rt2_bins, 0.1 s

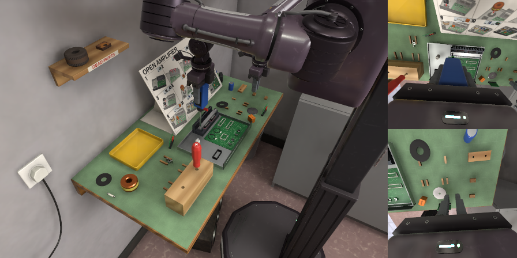R 314 -280 93, 0 0 -100, -1 -100 0, 15. L 425 23 198, 0 0 -100, -2 -100 0, 42. Base. Camera 33 731 804, 37 -62 -69, -86 -51 -1

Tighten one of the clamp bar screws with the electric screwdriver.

0 128 128 128 128 128 128 221 128 128 128 128 128 128 177 128 128 128
